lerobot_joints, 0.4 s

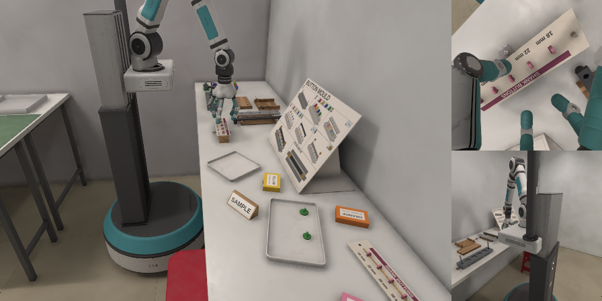R joints 27 21 134 0 26 -24, 391 -167 883, 0 0 -100, 100 -4 0, 71, tips 0 -43 146, 113 -37 129, 25 35 147, -26 35 147, -113 -37 129. Torso joints 700. Base. Camera 239 -1378 1366, 11 87 -48, 99 -13 0
{"j1.pos": 26.8, "j2.pos": 20.7, "j3.pos": 133.8, "j4.pos": -0.1, "j5.pos": 25.6, "j6.pos": -24.1, "grip.pos": 45, "thumb_x.pos": 0.0, "thumb_y.pos": -43.3, "thumb_z.pos": 146.4, "index_x.pos": 112.9, "index_y.pos": -36.8, "index_z.pos": 128.9, "middle_x.pos": 25.5, "middle_y.pos": 34.9, "middle_z.pos": 146.7, "ring_x.pos": -25.5, "ring_y.pos": 35.0, "ring_z.pos": 146.8, "little_x.pos": -112.5, "little_y.pos": -36.6, "little_z.pos": 129.0, "t1.pos": 699.6, "forward.pos": 0.0, "left.pos": 0.0, "turn_left.pos": 0.0}

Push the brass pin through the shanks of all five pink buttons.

{"j1.pos": 15.8, "j2.pos": 23.7, "j3.pos": 125.2, "j4.pos": -1.2, "j5.pos": 34.5, "j6.pos": -12.7, "grip.pos": 45, "thumb_x.pos": 0.0, "thumb_y.pos": -43.7, "thumb_z.pos": 146.5, "index_x.pos": 112.9, "index_y.pos": -36.9, "index_z.pos": 128.8, "middle_x.pos": 25.8, "middle_y.pos": 35.1, "middle_z.pos": 146.8, "ring_x.pos": -25.4, "ring_y.pos": 35.0, "ring_z.pos": 146.9, "little_x.pos": -112.9, "little_y.pos": -37.1, "little_z.pos": 128.6, "t1.pos": 699.5, "forward.pos": -0.2, "left.pos": -0.1, "turn_left.pos": 0.0}
